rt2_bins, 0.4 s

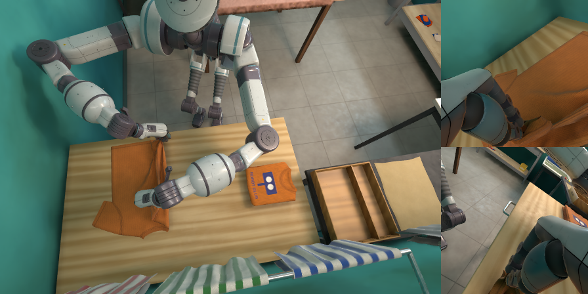R 573 -69 847, -1 -1 -100, -40 92 0, 0, tips 21 48 154, 30 64 155, 7 61 154. L 876 7 879, 0 1 -100, -40 92 1, 0, tips 20 -49 154, 30 -64 155, 4 -59 154. Base. Camera 885 291 1814, -33 -5 -94, -24 97 3

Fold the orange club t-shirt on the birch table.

0 125 137 130 128 128 128 254 128 128 128 128 128 128 128 128 128 130 151 151 128 128 128 255 128 128 128 128 128 128 128 128 128 128 128 128
